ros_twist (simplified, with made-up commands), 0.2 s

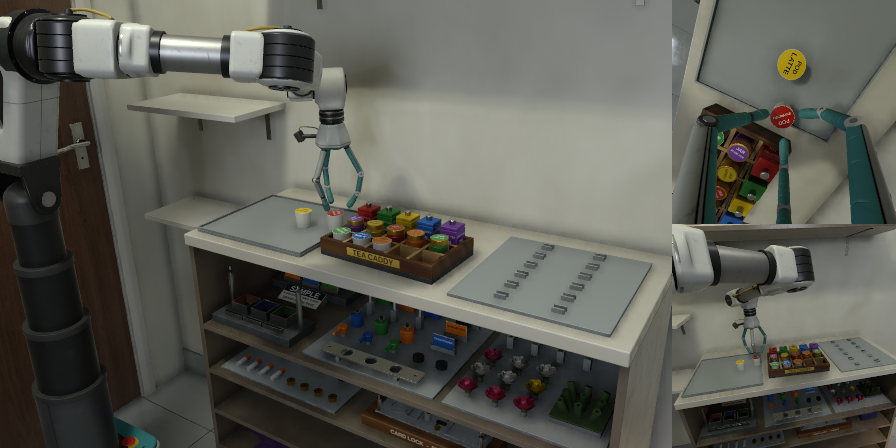R 550 -406 76, 0 0 -100, 100 -9 0, 52, tips 0 -33 199, 28 16 200, -28 16 199. Base. Camera -709 -1269 604, 77 53 -36, 55 -83 -4

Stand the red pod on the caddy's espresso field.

twist: {linear: {x: 0.000, y: 0.003, z: -0.005}, angular: {x: 0.00, y: 0.00, z: 0.00}}
gripper: {position: 0.052}
thumb: {thumb_x: 0.000, thumb_y: 0.000, thumb_z: 0.000}
index: {index_x: 0.000, index_y: 0.000, index_z: 0.000}
middle: {middle_x: 0.000, middle_y: 0.000, middle_z: 0.000}
cmd_vel: {linear: {x: 0.000, y: 0.000}, angular: {z: 0.00}}
